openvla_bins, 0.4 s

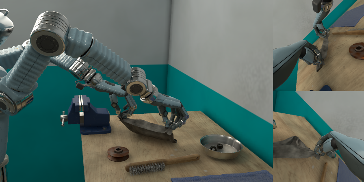R 118 123 1051, -3 96 28, 84 -12 52, 0, tips 16 83 125, 24 91 128, 7 92 128, -11 90 122, -28 93 107. L -52 94 1138, 2 96 27, -100 1 3, 0, tips 15 -79 126, 24 -93 127, 6 -92 126, -11 -90 123, -28 -93 107. Camera 500, 3 -96 -27

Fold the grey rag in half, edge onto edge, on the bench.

125 86 106 129 105 122 0 128 128 128 128 128 128 128 128 128 128 128 128 128 128 128 123 86 108 127 137 107 0 128 128 128 128 128 128 128 128 128 128 128 128 128 128 128
